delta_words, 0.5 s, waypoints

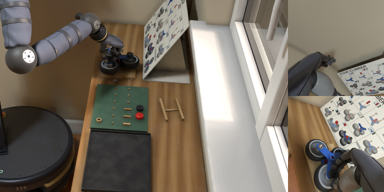R -59 978 1438, -1 100 0, 78 0 62, 18, tips 13 29 124, 23 63 125, 6 61 125, -10 41 57, -21 41 53. L 102 503 1654, 0 100 0, -97 0 -24, 96, tips 15 12 123, 21 -106 124, 4 -106 125, -13 -107 122, -28 -104 102. Camera 1815, 5 63 78, 100 -8 0

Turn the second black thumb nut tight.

R away 1 cw 55 close 15t505514496i499494499m500495498r499502498l500501498 L away 1 tipaway 0
